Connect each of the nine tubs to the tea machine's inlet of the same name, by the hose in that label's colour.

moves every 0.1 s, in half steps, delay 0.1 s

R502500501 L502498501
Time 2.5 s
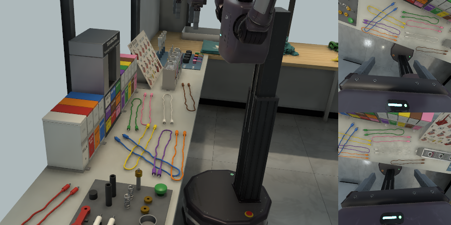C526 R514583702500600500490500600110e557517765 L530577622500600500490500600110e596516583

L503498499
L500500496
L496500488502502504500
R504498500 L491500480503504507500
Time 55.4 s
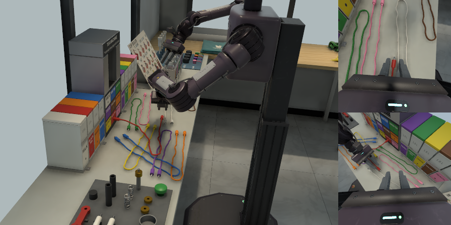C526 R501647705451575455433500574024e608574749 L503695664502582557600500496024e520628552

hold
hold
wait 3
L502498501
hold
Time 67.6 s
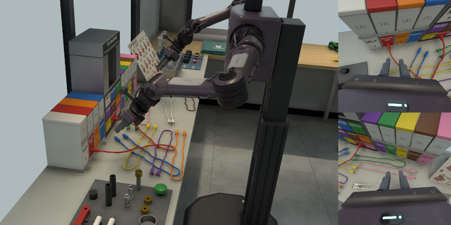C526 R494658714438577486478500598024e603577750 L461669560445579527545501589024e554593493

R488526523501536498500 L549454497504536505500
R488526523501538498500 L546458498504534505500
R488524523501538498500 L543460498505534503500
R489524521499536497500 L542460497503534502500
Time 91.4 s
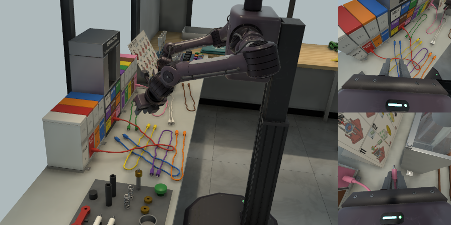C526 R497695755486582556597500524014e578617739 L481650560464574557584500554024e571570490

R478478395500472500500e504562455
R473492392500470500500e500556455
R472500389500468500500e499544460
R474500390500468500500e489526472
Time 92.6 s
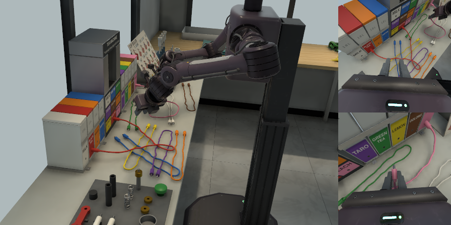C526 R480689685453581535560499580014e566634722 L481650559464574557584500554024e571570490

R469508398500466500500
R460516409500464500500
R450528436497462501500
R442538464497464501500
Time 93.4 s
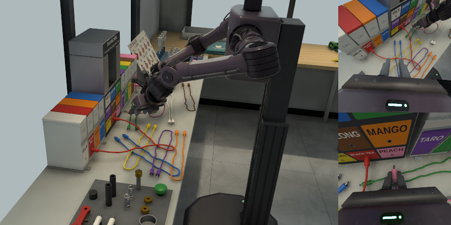C526 R461699657443582510516500599014e546624716 L481650559464574557584500554024e571570490

R503498502500500500500
R503498502
R499500502
R487500502498500499500
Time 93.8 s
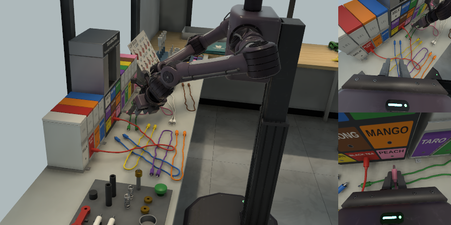C526 R460699657443581509515500599014e545623716 L481650559464574557584500554024e571570490

R476498501e482494484
R475496503499500497500
R476498504
R478498505500500500500
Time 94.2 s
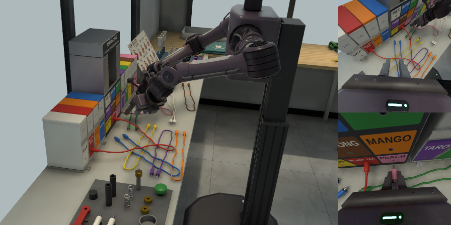C526 R456699658444582509515500599014e543623713 L481650559464574557584500554024e571570490

R477498507
R478496505499500502500
R472496507500500504500
R464496508500502507500
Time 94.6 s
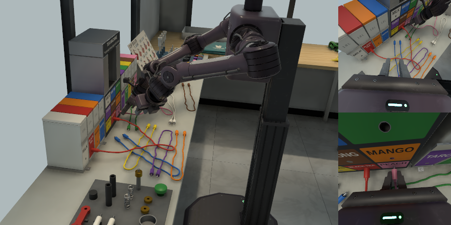C526 R452700658444583509515500599014e541622711 L481650559464574557584500554024e571570490

R459494510501502510500
R459494510
hold
hold
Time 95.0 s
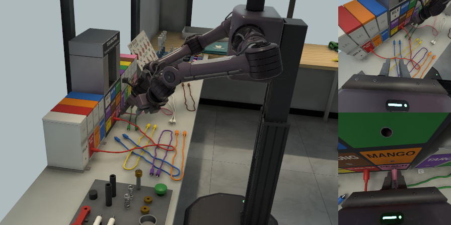C526 R451700658444582509514499599014e540622709 L482649559464574557584501554024e570571490

hold
hold
hold
R492496505498502503500
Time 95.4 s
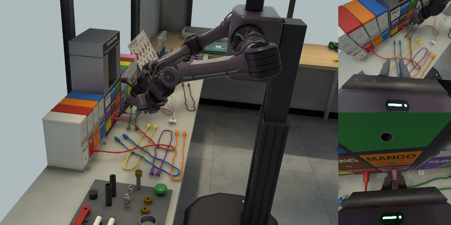C526 R449700658443582509514499599014e540622709 L481649559464574557584500554024e570571490

R509498501497502501500
R514498499
R513498498498500499500
hold
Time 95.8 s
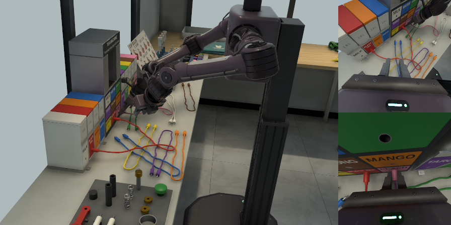C526 R449700658443582509515500599014e541623711 L480650559464574557584500554024e570570490

hold
R512498500500500500510
hold
hold
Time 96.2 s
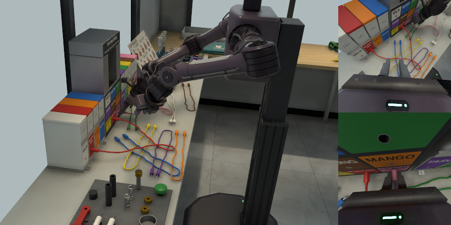C526 R449700658443582509515500599014e541623711 L481650559464574557584500554024e571570490

hold
hold
hold
hold
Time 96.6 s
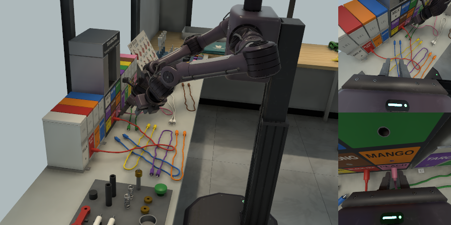C526 R451699658443582509515500599024e541623711 L481650559464574557584500554024e571570490

R500502500
hold
hold
hold
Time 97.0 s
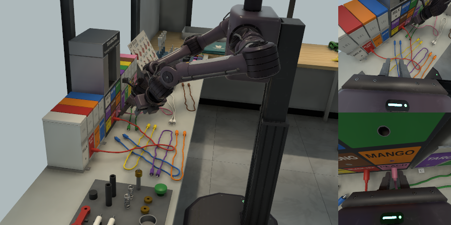C526 R451700658444582509515500599024e541623711 L481650559464574557584500554024e571570490

hold
hold
R502498504
hold
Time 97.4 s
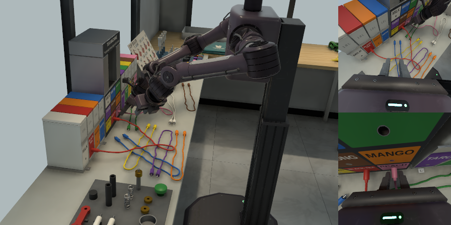C526 R451700658444582509515500599024e541623711 L481650559464574557584500554024e571570490

hold
hold
R515484502e499494506
R531468500e506492518
R551446494498496499500e517494529
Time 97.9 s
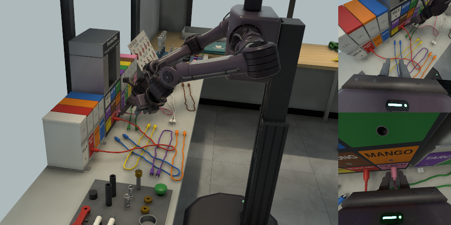C526 R452699659444582509516500599024e541622712 L481650559464574557584500554024e571570490

R566432492500490500500e526494537
R573424503500480500500e535484550
R574428517500472500500e544472565
R567436544501468503500e560454582
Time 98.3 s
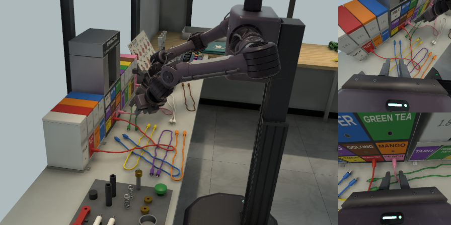C526 R465685657443582504507500600024e548620721 L481650559464574557584500554024e571570490

R560444567500464504500
R553446577500464504500
R552448579499464506500
R553450577499464506500
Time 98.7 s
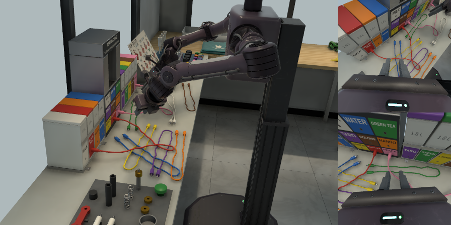C526 R478672670442580489482500598024e565608740 L481650559464574557584500554024e571570490

R552450579497464505500
R552448579497464505500
R552450579497464505500
R553452577497464505500
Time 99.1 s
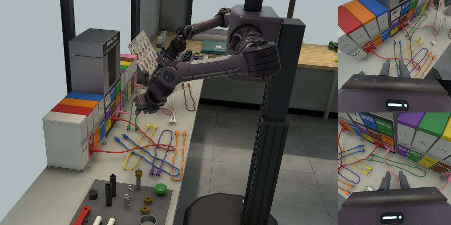C526 R489661688443578472456500590024e589589750 L481650559464574557584500554024e571570490

R550452575497466505500
R540462557496474502500
R527476536497484501500
R514490516499492502500
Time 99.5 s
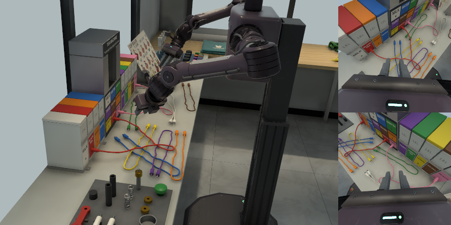C526 R499651703449575457435500576024e605575749 L481650560464574557584500554024e571570490

R504496505
hold
hold
hold
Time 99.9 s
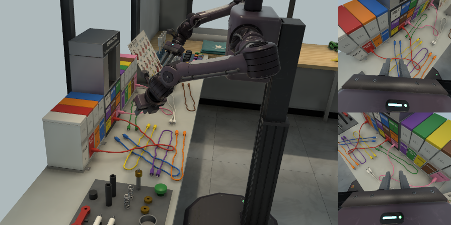C526 R501650705450574455433500574024e607573749 L481650560464574557584500554024e571570490

hold
R501500498
R502500497
hold
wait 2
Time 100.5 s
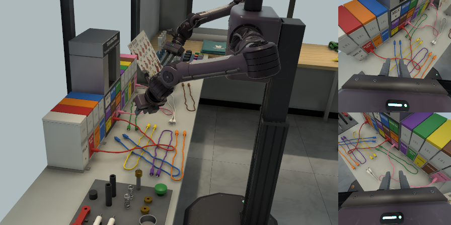C526 R501650705450574455433500574024e606573749 L481650560464574557584500554024e571570490

B500497500
B500492500
B500484500
B500475500
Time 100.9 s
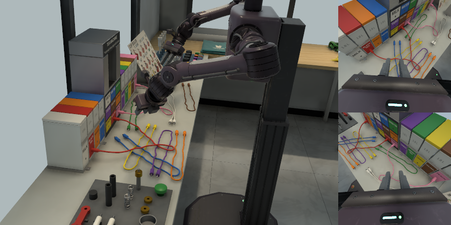C526 R501650706451575455433500574024e607573750 L481650561464574557584500554024e571570491

B499467500
B499460500
B498453499
B498448499
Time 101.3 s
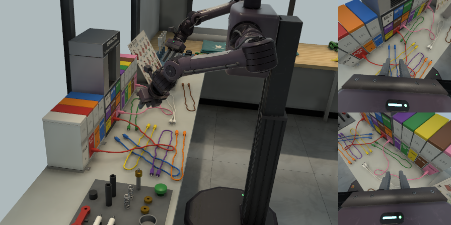C526 R504650722450574455433500574024e609573764 L483650577464574557584500554024e573570504

B498444499
B499441500
B499438500
B499437499
